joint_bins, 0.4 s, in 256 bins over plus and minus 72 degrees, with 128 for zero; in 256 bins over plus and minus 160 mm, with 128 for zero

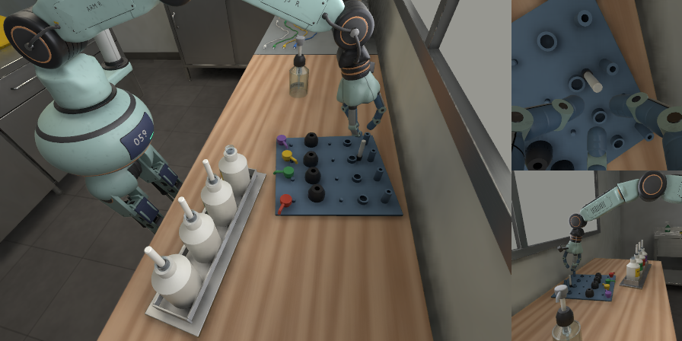R joints -5 65 46 -3 49 57, 749 60 131, 27 -1 -96, 62 -77 18, 25, tips 0 -21 147, 18 10 147, -18 10 147. Torso joints 318. Base. Camera 642 -504 556, -23 64 -73, 97 23 -10

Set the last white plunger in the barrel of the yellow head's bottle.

128 131 123 128 130 128 47 128 128 128 128 128 128 128 128 128 128 128 128 128
